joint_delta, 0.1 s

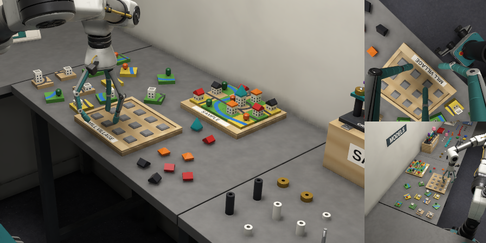R joints 5 120 -6 131 -70 66 113, 333 -322 77, 0 0 -100, -23 97 0, 72, tips 0 -41 200, 37 22 200, -37 22 200. Torso joints 277. Base. Camera -401 -1537 833, 56 67 -48, 77 -63 1

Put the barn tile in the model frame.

R372564639511535454543479t500512500i489494500m511494500 B500500500
